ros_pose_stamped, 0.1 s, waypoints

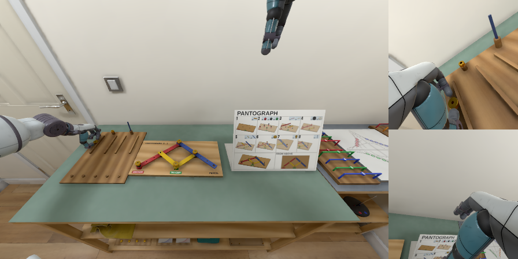R 689 -14 528, 0 0 -100, 99 -11 0, 119, tips 21 -14 152, 30 130 154, 6 130 155. L 522 789 15, 0 2 -100, -94 -34 -1, 18, tips 24 -31 133, 25 -85 135, 9 -54 93. Base. Camera 209 30 573, 72 27 -63, 35 -94 0
right_pose: {position: {x: 0.6889, y: -0.0139, z: 0.5282}, orientation: {x: 0.745, y: 0.667, z: -0.001, w: 0.001}}
right_gripper: {position: 0.1190}
right_thumb: {thumb_x: 0.0213, thumb_y: -0.0136, thumb_z: 0.1519}
right_index: {index_x: 0.0299, index_y: 0.1296, index_z: 0.1536}
right_middle: {middle_x: 0.0058, middle_y: 0.1303, middle_z: 0.1545}
left_pose: {position: {x: 0.5219, y: 0.7892, z: 0.0146}, orientation: {x: -0.818, y: 0.575, z: 0.004, w: 0.009}}
left_gripper: {position: 0.0180}
left_thumb: {thumb_x: 0.0244, thumb_y: -0.0312, thumb_z: 0.1332}
left_index: {index_x: 0.0254, index_y: -0.0849, index_z: 0.1350}
left_middle: {middle_x: 0.0088, middle_y: -0.0543, middle_z: 0.0926}
base: {forward: 0.0000, left: 0.0000, turn_left: 0.000}

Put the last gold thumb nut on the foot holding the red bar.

right_pose: {position: {x: 0.6889, y: -0.0134, z: 0.5281}, orientation: {x: 0.743, y: 0.670, z: 0.000, w: 0.001}}
right_thumb: {thumb_x: 0.0212, thumb_y: -0.0135, thumb_z: 0.1519}
right_index: {index_x: 0.0300, index_y: 0.1295, index_z: 0.1536}
right_middle: {middle_x: 0.0057, middle_y: 0.1302, middle_z: 0.1545}
left_pose: {position: {x: 0.5212, y: 0.7894, z: 0.0098}, orientation: {x: -0.818, y: 0.575, z: 0.005, w: 0.007}}
left_gripper: {position: 0.0164}
left_thumb: {thumb_x: 0.0244, thumb_y: -0.0302, thumb_z: 0.1332}
left_index: {index_x: 0.0254, index_y: -0.0839, index_z: 0.1350}
left_middle: {middle_x: 0.0078, middle_y: -0.0543, middle_z: 0.0926}
base: {forward: -0.0001, left: 0.0000, turn_left: 0.000}
